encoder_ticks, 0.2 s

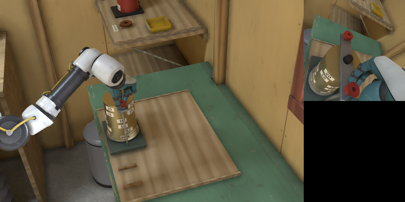R joints 24 43 91 63 -84 -31, 506 -416 1028, -1 0 -100, 82 58 -1, 22, tips 14 30 124, 24 66 125, 6 67 125, -10 40 64, -21 39 58. Torso joints 452. Base. Camera -99 -1299 1820, 51 61 -60, 73 -68 -7
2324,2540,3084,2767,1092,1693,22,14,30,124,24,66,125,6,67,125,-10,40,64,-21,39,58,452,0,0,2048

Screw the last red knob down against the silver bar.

2252,2520,3188,2578,1155,2003,7,17,47,119,22,56,123,6,58,122,-10,40,61,-20,40,56,452,0,0,2048
